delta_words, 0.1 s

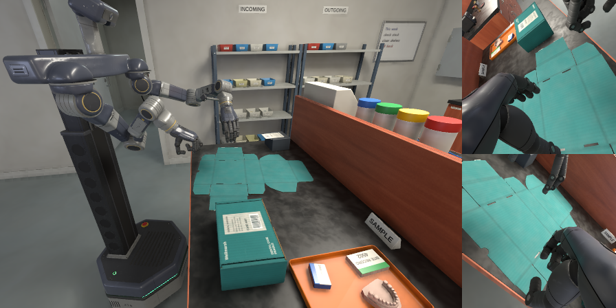R -178 377 779, 0 100 0, 96 0 29, 18, tips 17 24 107, 17 70 107, 6 44 75, -10 40 66, -22 40 60. L -28 357 935, 0 100 0, -22 0 97, 90, tips 15 6 124, 21 -99 126, 4 -99 125, -12 -100 122, -28 -99 105. Base. Camera 1337, -1 44 90, 100 2 0

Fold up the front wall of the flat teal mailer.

R right 0 tipaway 0 open 1t500500500i499500500m500500500r500500500l500500500 L right 0 open 1t500500500i500500499m500500500r500500500l500499500 B515479524
